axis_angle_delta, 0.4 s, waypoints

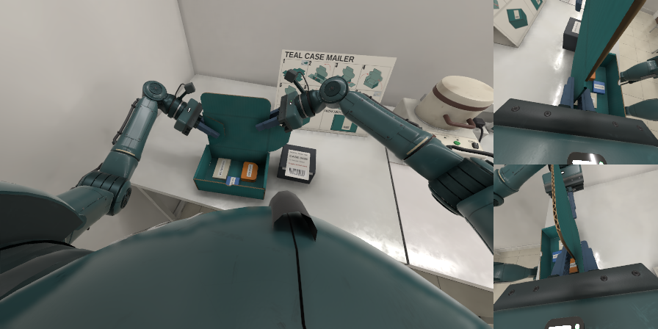R 528 48 964, -1 82 -57, 100 0 -2, 22. L 521 196 906, -1 -82 -57, -100 1 1, 8. Base. Head 11 54. Camera 101 13 1339, 58 11 -81, 18 -98 0

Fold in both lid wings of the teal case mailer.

right position: 1.9 -6.5 3.7; rotation: 0.78 -0.11 0.61 0.4; gripper: 6.5
left position: 0.1 0.1 0.0; rotation: 0.78 -0.23 0.58 0.3; gripper: 0.0
base: 0.0 0.0 0.0
